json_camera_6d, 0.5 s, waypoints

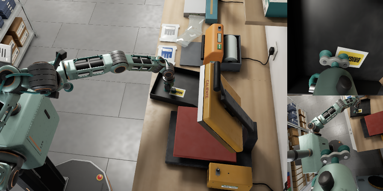R -274 -31 1015, 1 10 99, 99 13 -3, 40. L 165 -30 1879, 14 61 78, 93 19 -32, 40. Camera 1518, -6 -58 -81
{"right": {"position": [-0.274, -0.031, 1.015], "rotation": [0.132, -0.986, 0.099, 0.991, 0.130, -0.026], "gripper": 0.040}, "left": {"position": [0.165, -0.030, 1.879], "rotation": [0.338, -0.772, 0.539, 0.930, 0.187, -0.315], "gripper": 0.040}}

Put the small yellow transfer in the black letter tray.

{"right": {"position": [-0.274, -0.031, 1.015], "rotation": [0.132, -0.986, 0.099, 0.991, 0.130, -0.026], "gripper": 0.040}, "left": {"position": [0.120, -0.077, 1.789], "rotation": [0.291, -0.883, 0.368, 0.873, 0.088, -0.480], "gripper": 0.040}}
